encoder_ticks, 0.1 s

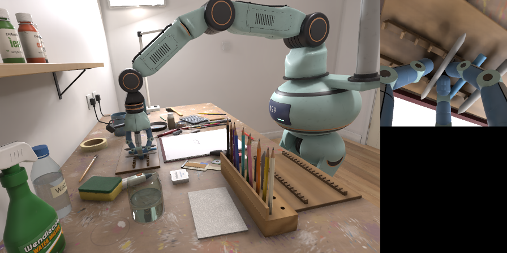R joints -7 69 52 -2 53 97, 653 74 26, 1 -1 -100, 0 -100 1, 15, tips 0 -23 147, 10 6 147, -10 5 146. Torso joints 305. Base. Camera 592 783 328, -16 -94 -30, -98 19 -7
1973,2835,2641,2028,2649,3156,15,0,-23,147,10,6,147,-10,5,146,305,0,0,2048

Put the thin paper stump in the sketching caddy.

1973,2835,2641,2028,2648,3156,7,0,-18,148,5,3,145,-7,5,146,305,0,0,2048
